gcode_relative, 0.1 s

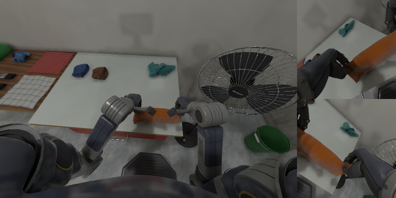R 362 -122 929, -1 5 -100, 99 12 -1, 4, tips 17 40 122, 22 60 126, 5 60 125, -13 54 122, -28 56 109. L 358 83 929, 0 -5 -100, -100 6 0, 4, tips 17 -41 122, 21 -62 126, 4 -60 125, -12 -54 122, -27 -57 109. Base. Head 5 57. Camera 102 6 1431, 54 5 -84, 9 -100 0

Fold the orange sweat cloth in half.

T1 G91 G1 X3.8 Y0.3 Z-5.3 A0.0 B0.0 C0.0 S0.0
T2 G91 G1 X3.6 Y0.8 Z-4.7 A0.0 B0.0 C0.0 S0.0
